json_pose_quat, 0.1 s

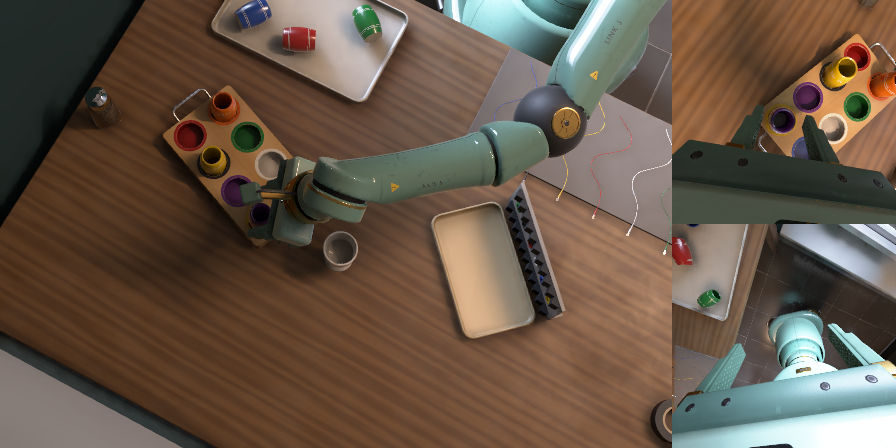R 412 17 230, 0 0 -100, 0 -100 0, 110. L 681 493 59, 47 -17 -86, -33 -94 0, 52. Camera 680 843 1324, -8 -24 -97, -99 16 4
{"right": {"position": [0.412, 0.017, 0.230], "rotation": [0.000, 1.000, 0.000, -0.001], "gripper": 0.110}, "left": {"position": [0.681, 0.493, 0.059], "rotation": [0.045, 0.952, -0.164, 0.256], "gripper": 0.052}}

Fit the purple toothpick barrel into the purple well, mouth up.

{"left": {"position": [0.680, 0.493, 0.046], "rotation": [0.045, 0.952, -0.163, 0.256]}}
